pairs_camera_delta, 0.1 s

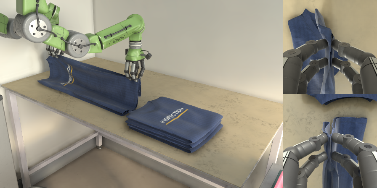R -31 -76 1393, -2 92 39, -60 30 -74, 3, tips 18 -9 146, 18 10 146, -18 9 146, -18 -11 147. L -501 -229 1726, -2 92 39, 59 -30 75, 2, tips 18 8 146, 18 -10 146, -18 -8 147, -18 10 147. Base. Camera 631, 2 -92 -40

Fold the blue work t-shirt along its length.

R: position x=+7 y=+13 z=+15 rotation rx=+0.1 ry=+0.1 rz=-0.1 grip=-3 thumb thumb_x=+0 thumb_y=+25 thumb_z=-14 index index_x=+0 index_y=-34 index_z=-21 middle middle_x=+0 middle_y=-35 middle_z=-22 ring ring_x=+0 ring_y=+36 ring_z=-22 | L: position x=+6 y=+13 z=+15 rotation rx=+0.2 ry=+0.1 rz=-0.1 grip=-2 thumb thumb_x=+0 thumb_y=-24 thumb_z=-15 index index_x=+0 index_y=+35 index_z=-22 middle middle_x=+0 middle_y=+35 middle_z=-23 ring ring_x=+0 ring_y=-36 ring_z=-23
